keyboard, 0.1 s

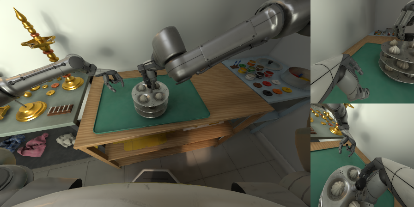R -26 329 391, 1 100 0, -47 1 88, 39, tips 14 23 134, 26 78 135, 7 79 135, -11 43 71. L -225 429 477, 40 86 -30, -60 0 -80, 28, tips 14 -20 134, 16 -81 135, 7 -47 80, -11 -43 71. Camera 536, 0 77 63, 100 0 0

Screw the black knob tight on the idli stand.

R> d1 q9 x1
